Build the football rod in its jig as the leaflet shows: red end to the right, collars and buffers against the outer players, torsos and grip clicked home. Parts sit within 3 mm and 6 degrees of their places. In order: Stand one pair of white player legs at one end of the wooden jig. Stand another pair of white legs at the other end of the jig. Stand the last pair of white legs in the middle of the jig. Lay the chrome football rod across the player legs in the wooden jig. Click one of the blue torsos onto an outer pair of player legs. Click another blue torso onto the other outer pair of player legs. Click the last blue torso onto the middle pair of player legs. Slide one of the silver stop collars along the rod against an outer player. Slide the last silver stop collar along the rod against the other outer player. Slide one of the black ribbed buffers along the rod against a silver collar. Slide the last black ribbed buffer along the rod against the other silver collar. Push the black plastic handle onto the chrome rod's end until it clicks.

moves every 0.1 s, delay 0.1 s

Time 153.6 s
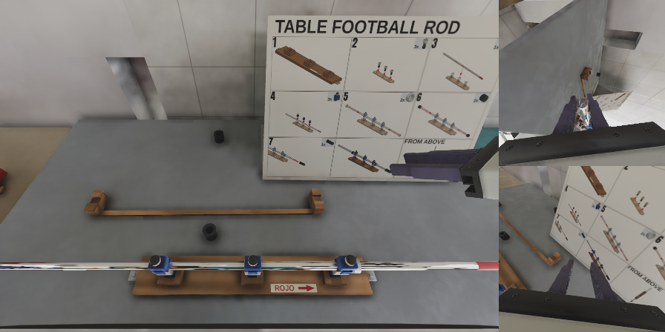C551 R581591323460571558582500557042e626573218 L367615278571535561500413550027e382576197 E500552

L506500500
L506500500
L506500500
L505500500
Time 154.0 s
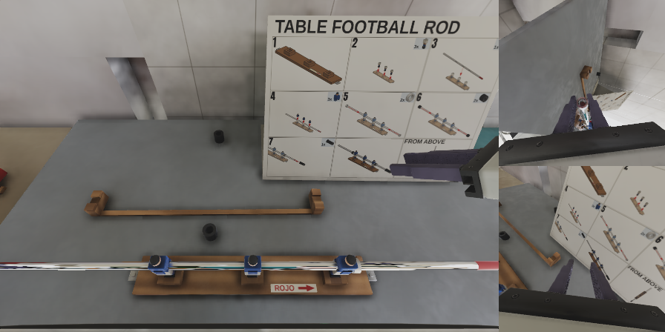C551 R581591323460571558582500557042e626573218 L370615278571535561500413550027e384577195 E500552

L506500500
L506500500
L505500500
L503500500
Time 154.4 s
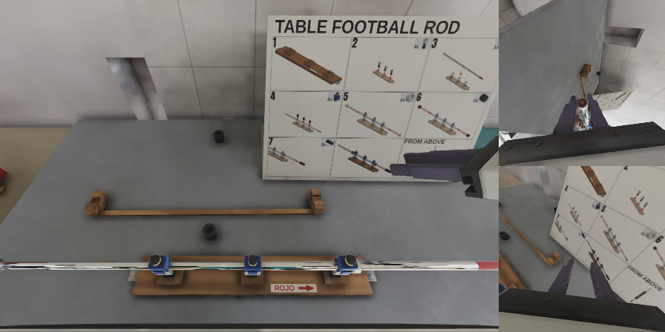C551 R581591323460571558582500557042e626573218 L372615278571535561500413550027e385578193 E500552

hold
hold
L508500500
L517500500e512507491
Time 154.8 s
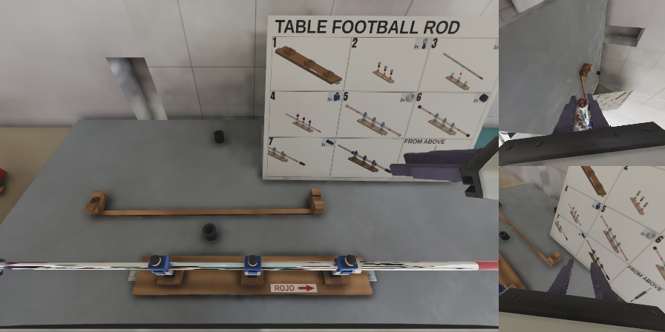C551 R581591323460571558582500557042e626573218 L373615278571535561500413550027e386578192 E500552

L529500499
L540500500
L546500500
L548500500
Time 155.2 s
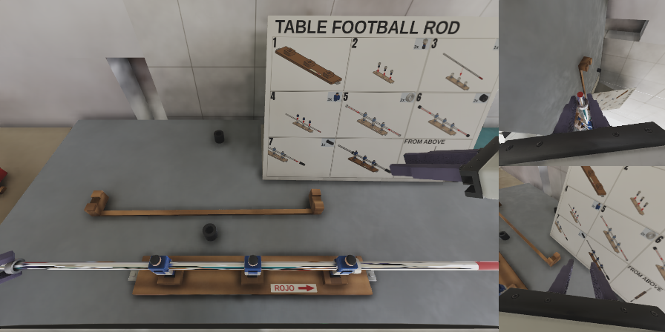C551 R581591323460571558582500557042e626573218 L388615278570536561500414550027e396582184 E500552

L549500500
L550500499
L550500499e530505484
L549500500
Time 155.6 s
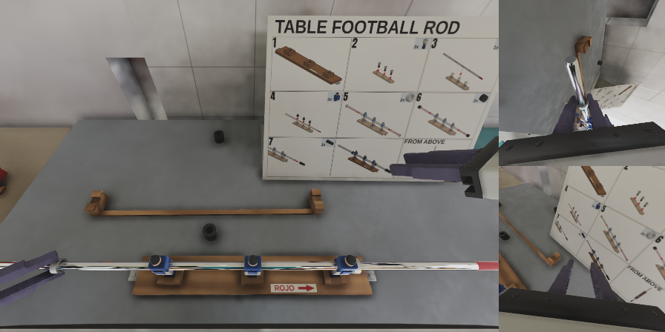C551 R581592323460571558582500557042e626573218 L410615278570536561500414550027e408583175 E500552

L549500500
L549500499
L548500499
L545500500
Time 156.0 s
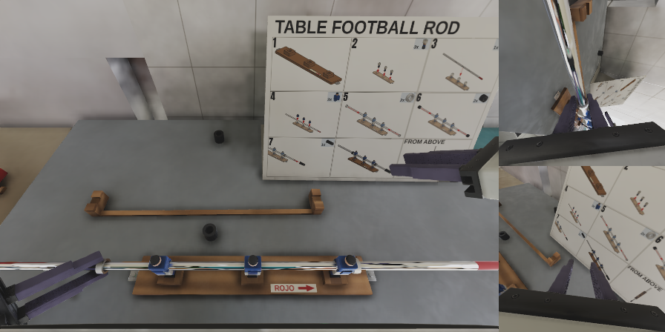C551 R581592323460571558582500557042e626573218 L432615278570536562500413550027e420583170 E500552

L537500500
L528500500e518500495
L519500500
L511500500
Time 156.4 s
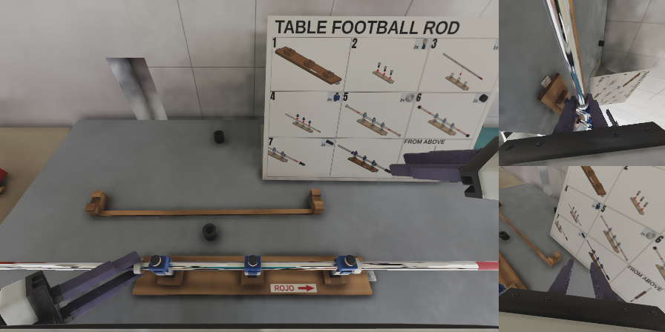C551 R581592323460571558582500557042e626573218 L447615278570535562500413550027e428583167 E500552

L506500499
L504500499
hold
hold
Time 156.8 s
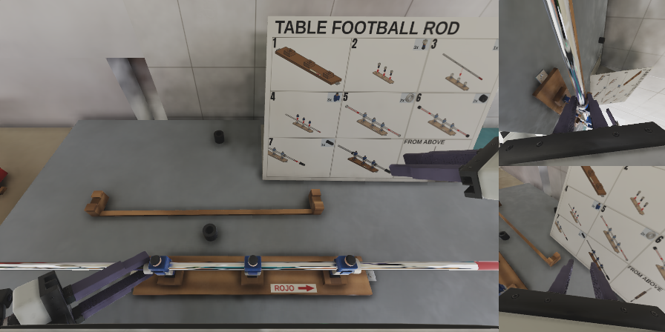C551 R581592323460571558582500557042e626573218 L450615278571535561500413550027e429583167 E500552

hold
L500500500500500500515
hold
hold
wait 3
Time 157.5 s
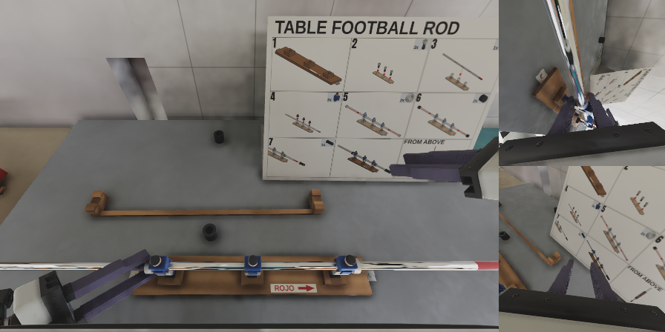C551 R581592323460571558582500557042e626574218 L450615278571535561500413550042e429583167 E500552

L499499499
L498498496
L496495490
L493491485e508490490
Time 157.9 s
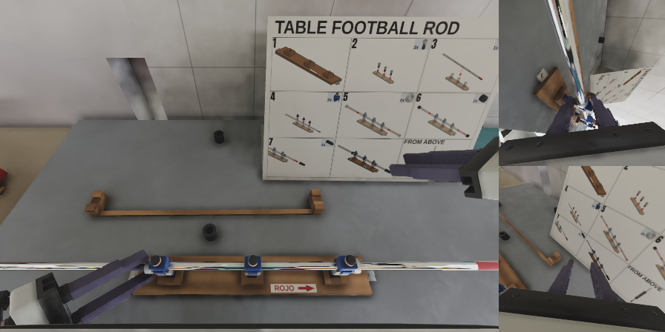C551 R581592323460571558582500557042e626573217 L449614276571535561500413550042e429581165 E500552

L492488483501500500500e516494493
L493485484503501500500e520499496
L495483491507502499522e519506502
L497481500510502499500e517513510
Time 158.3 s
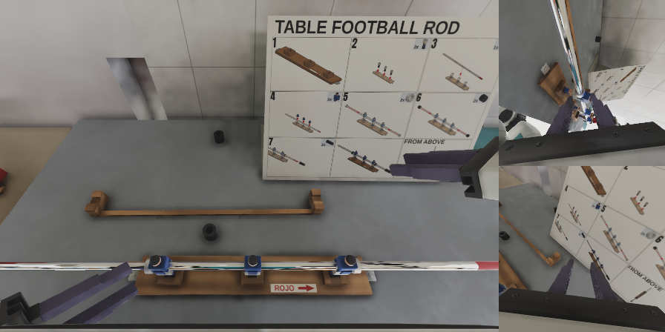C551 R581592323459571558582500557042e626573218 L446608270571532563500411545042e437580164 E500552

L500480509513503499500e511518514
L503478516516504499500e503519517
L504478519518504499500e498519518
L504478519518504499500e497519519
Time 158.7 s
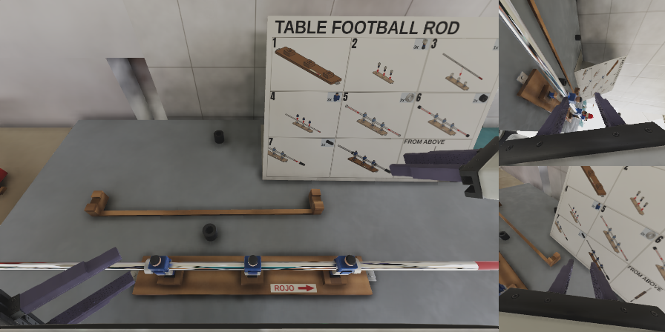C551 R581592323460571558582500557042e626573218 L446598275575516564501403523064e440588171 E500552

L504478519518503499500e496518520
L504478520518503499500e491515518
L504478519517504499500
L504479519517504499500
